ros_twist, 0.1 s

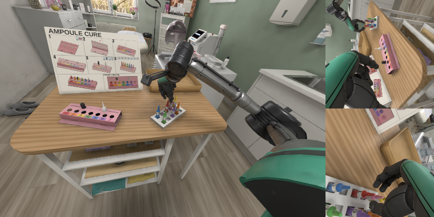R 515 -295 917, -9 -32 -94, 100 -3 -8, 24, tips 15 27 124, 24 66 125, 6 66 126, -10 40 66, -22 39 60. L 539 314 1008, 59 -21 -78, 32 95 -1, 61, tips 15 5 124, 15 -99 126, 6 -44 74, -10 -40 66, -21 -39 60. Base. Head -30 28. Camera 188 -45 1199, 63 -44 -65, -48 -87 12

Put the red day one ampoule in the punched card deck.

right_twist: {linear: {x: 0.002, y: -0.002, z: -0.063}, angular: {x: 0.00, y: 0.00, z: 0.00}}
right_gripper: {position: 0.024}
right_thumb: {thumb_x: 0.000, thumb_y: 0.000, thumb_z: 0.000}
right_index: {index_x: 0.000, index_y: 0.000, index_z: 0.000}
right_middle: {middle_x: 0.000, middle_y: 0.000, middle_z: 0.000}
right_ring: {ring_x: 0.000, ring_y: 0.000, ring_z: 0.000}
right_little: {little_x: 0.000, little_y: 0.000, little_z: 0.000}
left_twist: {linear: {x: 0.000, y: 0.000, z: 0.000}, angular: {x: 0.00, y: 0.00, z: 0.00}}
left_gripper: {position: 0.061}
left_thumb: {thumb_x: 0.000, thumb_y: 0.000, thumb_z: 0.000}
left_index: {index_x: 0.000, index_y: 0.000, index_z: 0.000}
left_middle: {middle_x: 0.000, middle_y: 0.000, middle_z: 0.000}
left_ring: {ring_x: 0.000, ring_y: 0.000, ring_z: 0.000}
left_little: {little_x: 0.000, little_y: 0.000, little_z: 0.000}
cmd_vel: {linear: {x: 0.000, y: 0.000}, angular: {z: 0.00}}
head: {pan: 0.00, tilt: 0.00}
